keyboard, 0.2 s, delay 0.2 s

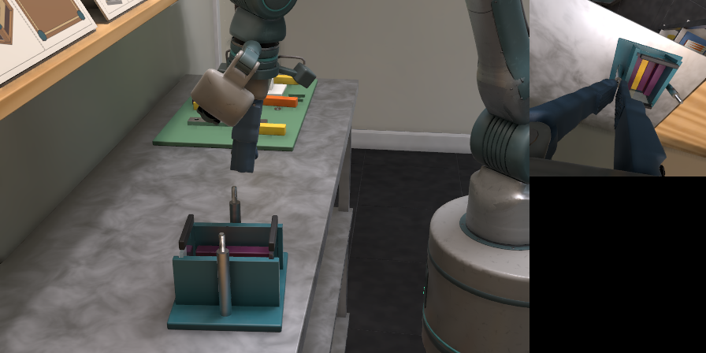R -39 404 954, -13 99 4, -11 3 -99, 3. Base. Camera 574, -1 41 91, 100 2 0

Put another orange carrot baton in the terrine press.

> d6 f3 w55 e1 z7
